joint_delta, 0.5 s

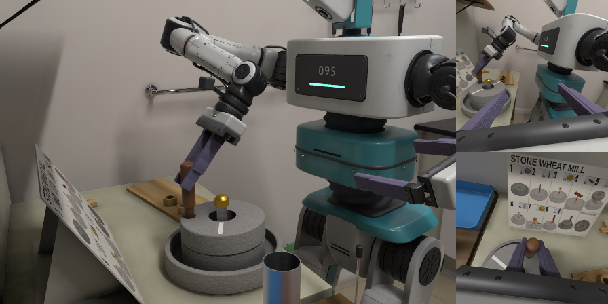R joints 112 24 -109 125 -115 84 113, 472 -95 192, 60 -11 -79, -18 -98 0, 27. L joints -12 51 26 114 -38 103 -51, 246 236 265, -25 -95 -17, -94 19 30, 128. Torso joints 385. Base. Camera 858 605 476, -56 -78 -27, -81 59 -3

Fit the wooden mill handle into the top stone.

R471493470493465480517473 L505502493496499499499500 B500500500
